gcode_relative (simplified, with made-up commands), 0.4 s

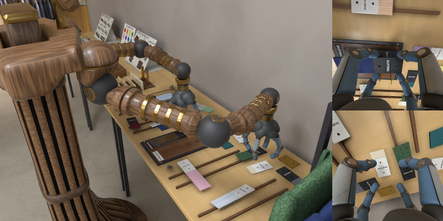R 714 -493 82, -1 1 -100, 93 37 0, 92, tips 0 -56 179, 56 0 179, 0 56 179, -56 0 179. L 549 -86 110, 0 0 -100, 70 72 0, 80, tips 0 50 178, 50 1 178, -1 -49 178, -50 0 178. Base. Camera -183 -1224 928, 42 76 -49, 86 -50 -4

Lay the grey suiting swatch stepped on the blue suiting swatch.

T1 G91 G1 X38.8 Y-87.1 Z-16.9 A0.0 B0.1 C15.2 S91.9
T2 G91 G1 X-5.2 Y-8.0 Z-1.0 A-0.1 B-0.3 C-3.1 S64.9
